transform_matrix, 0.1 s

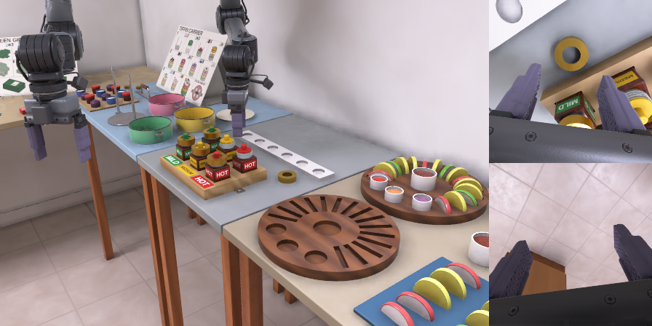R 546 -275 195, 5 0 -100, 50 87 3, 94. L 262 194 90, -1 0 -100, 91 -41 -1, 66. Base. Camera 1512 -165 573, -87 26 -42, 30 95 -3
right matrix: -0.867 0.495 0.051 0.546 0.496 0.868 0.000 -0.275 -0.044 0.025 -0.999 0.195; gripper: 0.094
left matrix: 0.408 0.913 -0.006 0.262 0.913 -0.408 0.002 0.194 -0.001 -0.006 -1.000 0.090; gripper: 0.066
base: 0.000 0.000 0.000

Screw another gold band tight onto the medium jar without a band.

right matrix: -0.867 0.495 0.051 0.546 0.496 0.868 -0.001 -0.275 -0.045 0.025 -0.999 0.195
left matrix: 0.001 1.000 -0.006 0.263 1.000 -0.001 -0.001 0.199 -0.001 -0.006 -1.000 0.067
